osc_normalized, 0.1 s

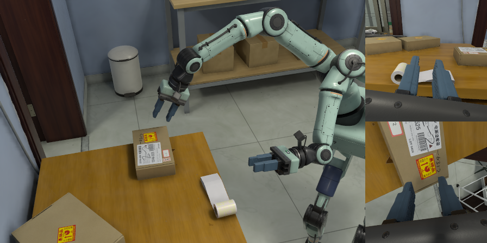R 385 -620 138, 31 -36 -88, 58 -66 47, 40. L 407 -258 95, 75 -65 10, -63 -76 -18, 25. Camera 1183 48 875, -65 -47 -60, -55 83 -6

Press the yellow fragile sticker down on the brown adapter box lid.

[-0.001, 0.004, 0.003, 0.000, 0.000, 0.000, 0.15, 0.000, 0.000, 0.000, 0.000, 0.000, 0.000, 0.47]
